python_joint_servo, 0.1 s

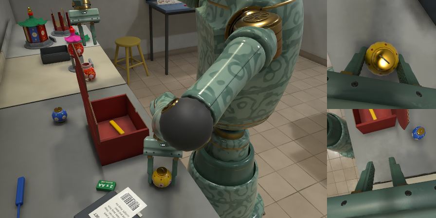R joints 112 38 -104 74 -83 97 -106, 555 -186 271, -13 40 -91, 95 33 1, 30. L joints 83 51 -123 132 85 -117 32, 308 313 22, 10 48 -87, 98 -18 1, 57. Torso joints 309. Base. Camera 342 813 599, -7 -83 -55, -100 8 0
right.servo_j([1.957, 0.658, -1.816, 1.293, -1.455, 1.697, -1.856])
right.gripper.move(0.030)
left.servo_j([1.452, 0.889, -2.139, 2.299, 1.492, -2.046, 0.560])
left.gripper.move(0.057)
torso.move(0.309)
base.move(0.000, 0.000, 0.000)

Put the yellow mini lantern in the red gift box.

left.servo_j([1.461, 0.893, -2.139, 2.308, 1.501, -2.051, 0.563])
left.gripper.move(0.053)
